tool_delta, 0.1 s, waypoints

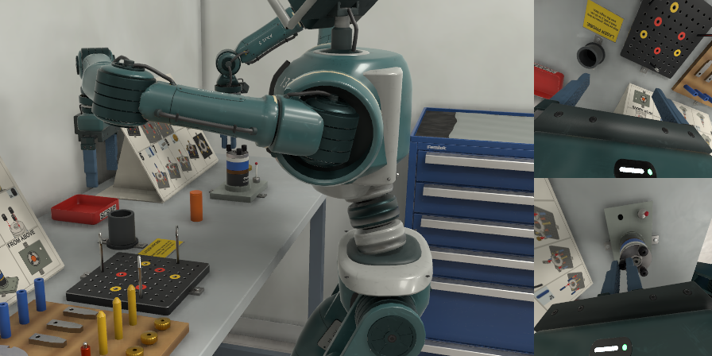R -96 436 1803, 0 100 0, 98 0 -19, 13. L -318 383 1343, 0 100 0, -10 0 -99, 110. Base. Camera 570, 0 28 96, 100 -1 0

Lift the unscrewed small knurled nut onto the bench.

R500501500500500419488 L500500500 B501501500
